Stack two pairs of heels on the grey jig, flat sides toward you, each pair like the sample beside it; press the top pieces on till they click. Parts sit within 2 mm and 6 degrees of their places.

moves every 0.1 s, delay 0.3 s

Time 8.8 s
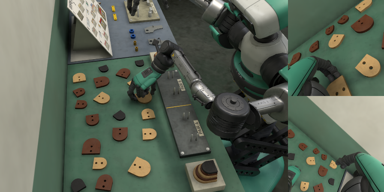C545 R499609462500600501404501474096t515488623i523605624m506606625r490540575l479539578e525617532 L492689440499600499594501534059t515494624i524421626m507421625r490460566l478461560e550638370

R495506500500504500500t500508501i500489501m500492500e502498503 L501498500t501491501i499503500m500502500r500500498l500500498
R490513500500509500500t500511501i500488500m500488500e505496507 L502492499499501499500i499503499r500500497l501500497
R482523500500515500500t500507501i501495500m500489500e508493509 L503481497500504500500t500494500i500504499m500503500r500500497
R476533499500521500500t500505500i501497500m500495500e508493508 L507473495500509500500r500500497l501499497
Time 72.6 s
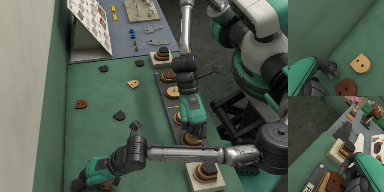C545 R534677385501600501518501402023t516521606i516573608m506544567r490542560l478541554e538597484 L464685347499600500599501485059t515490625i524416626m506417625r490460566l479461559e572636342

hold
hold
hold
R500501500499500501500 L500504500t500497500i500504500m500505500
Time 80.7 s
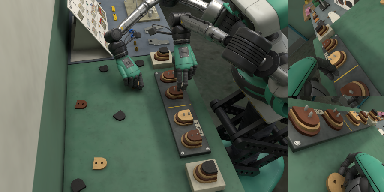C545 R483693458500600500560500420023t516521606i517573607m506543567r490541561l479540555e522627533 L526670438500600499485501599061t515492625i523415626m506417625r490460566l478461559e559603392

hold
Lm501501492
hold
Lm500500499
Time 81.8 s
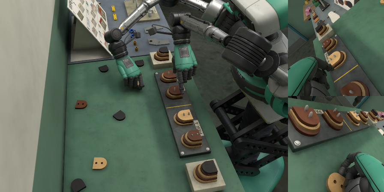C545 R483693458500600500560500420023t516521606i517573607m506543567r490541561l479540555e522627533 L526670438500600499485501599072t515512623i515395624m506457574r490460566l479461560e559603392

R510474501500481500500i501495499 L472500468500521500500t500490487e506499475
R515480501501471500500 L467500463500525500500t500498495i500506490e505505466
R518487502501464500500 L463500459500527500500t500497494e505510460
R520492502501460499500 L463501458500527500500i500503492e507511460
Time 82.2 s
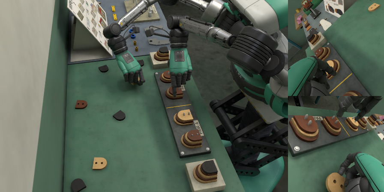C545 R483686458500600500565500424023t517521606i516573608m506545566r490542559l478541553e522625532 L520670432499600500500500600045t515493621i515410626m506457574r490460566l479461560e562600388

R521495503500458499500 L463501458500527501500i500501496e511510462
R521495503500458499500 L463501459499528501500t500496498i500503501m500500499r500500499l500500499e513510464
R521495503501458500500 L463501459499528501500t500500499i500502497m501500500r500499500l500501500e513513465
R521494503501458500500 L462500459500528501500t500499500i500502499l500500499e513514467
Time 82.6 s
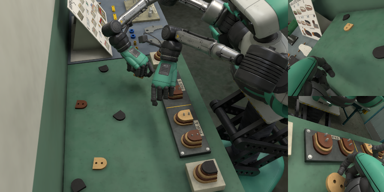C545 R490679459499600500593501463023t517521606i517573608m506545565r490542558l478541552e521623526 L505671416501600500536499593036t515488612i515417616m506457574r490460566l479461560e564603373

R521495503501458500500 L463501458500528501500t500497500i500504499m500500497r500500498l500499498
R521495503501458499500e504487490 L463501458500528501500t500501500i500500498m499500500r500501500l500499500
R521496503501458499500e508478488 L463501458500528501500l500500501
R521495503500459500500e513471489 L462501458500528501500t500503500m500500502r500500501
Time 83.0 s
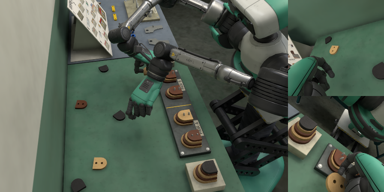C545 R499677460500600500598500522023t517521606i517573608m506545565r490542558l478541552e520621519 L490671399501600500570499571033t515486611i515419614m507457574r490459566l479461559e569608359

R522494503500459500500e515471492 L463503458500527501500
R521494503501459500500e513478496 L464506460501527501500i500499500
R520495503501459499500e510485501 L467513464501525501500
R520497503501460499500e512483502 L472524469500521501500
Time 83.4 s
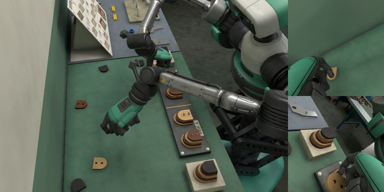C545 R507675461500600499568500573023t517521606i517573608m506545565r490542558l478541552e523613515 L475672382501600500593499538034t515487611i515420612m506457574r490460566l479461559e572617350

R518501503500465499500e512484503 L482530481500512501500
R515505502500471500500 L492531493500505502500
R511511502500481500500 L499526499
R506512501500490500500 L500517500
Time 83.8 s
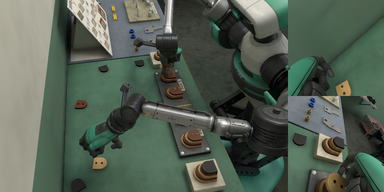C545 R516673463501600500515500599023t517521606i517573608m506545565r490542558l478541552e528605515 L461678367502600499600498503035t515487611i515419612m506457574r490460566l479461559e567628348

R502508500500496499500 L500509500
R500503500
hold
hold
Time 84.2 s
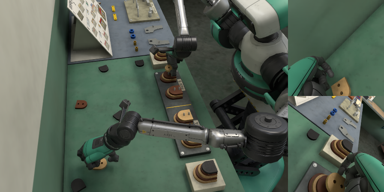C545 R521677463501600500485500599023t517521606i517573608m506545565r490542558l478541552e529603516 L459688365500600499600500499035t515487611i515419612m506457574r490460566l479461559e566633348

R501501500501500500500 L500505501t501497497i501503496
R500502500 L499511501501500499500t501495496i501505496
R500505500 L500512501
R500506500 L500509501t500496498i500504499
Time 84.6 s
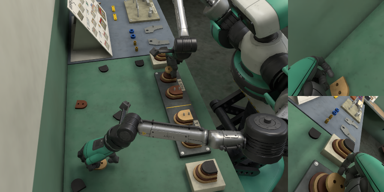C545 R521678463502600500484500599023t517521606i517573608m506545565r490542558l478541552e529604516 L459689365500600499600500499035t515487611i515419612m506457574r490460566l479461559e566633348

R501507500 Lt500495499i500505499
R501506500 L500502500i501505500
R500506500 Lt500501500i500501500
R500504500 Lt500499499i500502499m500500498r500500499l500500499
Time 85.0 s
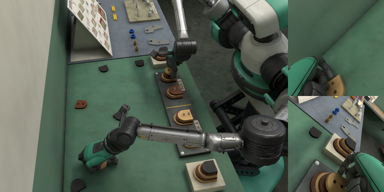C545 R520680463502600501484499599023t517521606i517573608m506545565r490542558l478541552e528605515 L459693365501600500600499499027t516482607i516424608m506457574r490460566l479461559e565635348

R500502500 L501501500t500497499i500503499m500500497r500500497l501500497
Lm500500497
R500500500 Lm500500497r500500497l501500497
Lt501497500m500500497r500500497
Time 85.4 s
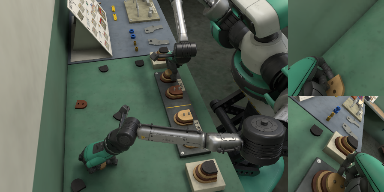C545 R521682463502600501484499599023t517521606i517573608m506545565r490542558l478541552e527605515 L459693365501600500600499499025t516481606i517426607m506457574r490460566l478461559e565636348

Rt499502500i500496499m500500499 L500499500m500500497r500500497l500500498
R500499500t500501500i500499500 L500494500i500504500m500500497r500500497l500500498
R500498500t500499500i500501500m500500501 L501486501500502500500
R500494501500499501500t500498500m500500501 L505476505500506501500t500496499i501505499m500500497r500499498l500499498
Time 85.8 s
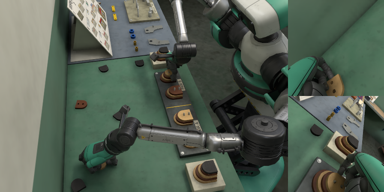C545 R521682463502600501484499599023t517521606i517573608m506545565r490542558l478541552e527606515 L459693365501600500600499499024t516480606i517426607m506457570r490460562l479461555e565636348

R498489501500497501500t500498500i500502500 L510471511500512501500e508489495
R490483503500492500500t498498500i500502500 L519474521500523500500
R480480506500485500500t499496500i499505500m500500501r500499501l500499501e507495515 L527481530500534499500m500499499r499498499l500499500
R469484509500477500500t499497501m500499505r500500502l501498503e507498522 L532489536500541499500
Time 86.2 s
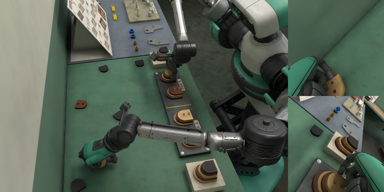C545 R520681463501600501483499599025t517520607i517574608m506545566r490542558l478541552e528605515 L460689366501600500600499495024t517480606i516427608m506456566r491460559l479460553e566634347

R461490512500470500500m500500506r500500502l500499502e505505528 L534493538500544499500
R455495513500466500500m500500505r500497504l500500502e504511534 L535495539501545499500
R452497514500464501500m500500504r500497504l500500502e505513537 L535495540501545499500
R453499514500463501500e507516538 L535495540501545499500
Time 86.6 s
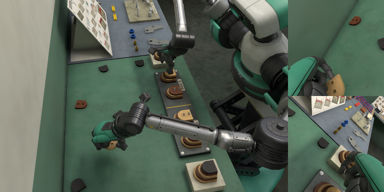C545 R513674465501600501464499593030t516516607i516578608m506544567r490542559l478540554e530604521 L469680377501600499589499454024t517480606i517427607m506456564r490458557l478459552e571634343

R454499514499463501500r500500502l500500502e506525540 L536495540501545499500
R453501514499464501500e505532539 L536497540501546499500
R452500514499464502500r500501501l500500502 L535495540500545499500
R452500514500464501500r500501502l501499502 L535496540500545498500
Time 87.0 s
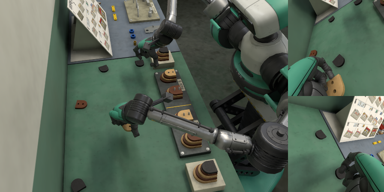C545 R493673471501600502423500564031t516515607i516579608m506544574r490539563l478540556e532609535 L484678393500600499544499410024t517480606i517427607m506456564r490458557l478459552e569637343

R453500514500464501500l501499502 L536495540500545498500e479498524
R453501514499464501500 L535495540500545499500
R454504514499464501500 L535495540500545499500
R457512513499467501500 L535496540500545499500e478499533
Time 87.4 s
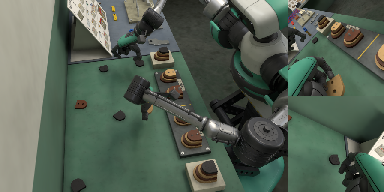C545 R474673477501600502402501518031t516515607i516579608m506544574r490540565l478539559e535621549 L498676409500600499481499402024t517480606i517427607m506456564r490458557l478459552e563639350

R463522511499473501500 L535497540500544499500e479496536
R477529507499483501500 L532501536499540499500e482497535
R491531502 L527505530499534499500
R499526499 L519510520500523499500
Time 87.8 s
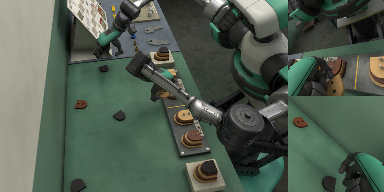C545 R455675482501600502405502468031t516515607i516579608m506544574r490540566l479539560e535628553 L513674426500600499425499433024t517480606i517427607m506456564r490458557l478459552e554638361

R501517499 L510513511500512499500
R500509499499500500500 L504510504500505500500
R500503500
hold
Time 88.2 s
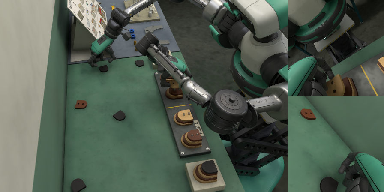C545 R449687484500600502411501454031t516515607i516579608m506544574r490540566l479539560e532632552 L524676438500600498403499476024t517480606i517427607m506456564r490458557l478459552e548638373

hold
hold
hold
R500505499t501504499i501495500 L500501499501500499500
